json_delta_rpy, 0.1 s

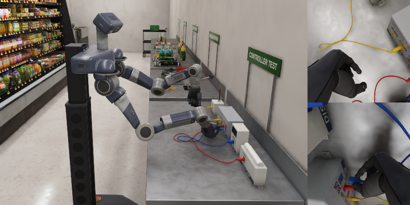R 687 -50 46, 66 74 -12, -14 -3 -99, 1, tips 13 35 124, 16 58 125, 7 45 62, -10 43 56, -22 42 51. L 593 86 126, 13 -54 -83, 8 -83 55, 11, tips 15 -28 125, 15 -65 126, 7 -44 74, -10 -41 66, -21 -39 60. Base. Camera 306 -1646 706, 1 95 -30, 100 0 1

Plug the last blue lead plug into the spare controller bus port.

{"right": {"position": {"x": 1.3, "y": -1.0, "z": 0.0}, "rotation": {"roll": 0.8, "pitch": 0.3, "yaw": 0.0}, "grip": 0.00}}
